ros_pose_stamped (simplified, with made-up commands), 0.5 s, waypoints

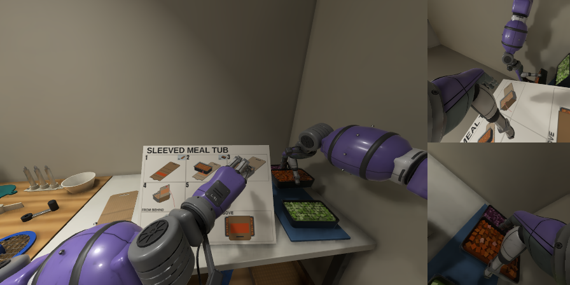R 707 -318 991, 1 -14 -99, 100 4 0, 93, tips 15 -8 124, 21 101 126, 4 98 126, -13 98 122. L 507 -50 1086, 86 -20 -48, -25 64 -72, 96, tips 15 12 123, 21 -106 124, 4 -106 125, -13 -107 122. Base. Camera 191 0 1318, 94 0 -34, 0 -100 0
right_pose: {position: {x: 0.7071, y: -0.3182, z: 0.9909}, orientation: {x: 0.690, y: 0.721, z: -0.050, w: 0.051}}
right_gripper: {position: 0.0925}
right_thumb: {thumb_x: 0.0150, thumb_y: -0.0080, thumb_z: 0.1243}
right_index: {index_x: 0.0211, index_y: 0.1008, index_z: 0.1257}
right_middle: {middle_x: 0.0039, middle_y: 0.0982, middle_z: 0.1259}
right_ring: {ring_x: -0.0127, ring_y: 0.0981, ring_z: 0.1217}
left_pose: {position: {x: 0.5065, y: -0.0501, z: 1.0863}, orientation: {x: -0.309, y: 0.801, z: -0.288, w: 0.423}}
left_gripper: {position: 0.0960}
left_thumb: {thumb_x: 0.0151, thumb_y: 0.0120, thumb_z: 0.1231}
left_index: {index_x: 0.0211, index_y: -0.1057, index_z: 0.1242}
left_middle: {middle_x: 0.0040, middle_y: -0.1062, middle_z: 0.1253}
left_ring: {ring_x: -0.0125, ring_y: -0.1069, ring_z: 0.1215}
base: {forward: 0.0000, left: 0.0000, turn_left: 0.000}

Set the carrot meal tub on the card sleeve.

right_pose: {position: {x: 0.6717, y: -0.3048, z: 1.1699}, orientation: {x: 0.732, y: 0.677, z: -0.051, w: 0.049}}
right_gripper: {position: 0.0779}
right_thumb: {thumb_x: 0.0158, thumb_y: 0.0209, thumb_z: 0.1275}
right_index: {index_x: 0.0203, index_y: 0.0858, index_z: 0.1285}
right_middle: {middle_x: 0.0040, middle_y: 0.0939, middle_z: 0.1260}
right_ring: {ring_x: -0.0126, ring_y: 0.0952, ring_z: 0.1225}
left_pose: {position: {x: 0.5062, y: -0.0499, z: 1.0864}, orientation: {x: -0.309, y: 0.801, z: -0.288, w: 0.424}}
base: {forward: 0.0000, left: -0.0002, turn_left: 0.000}
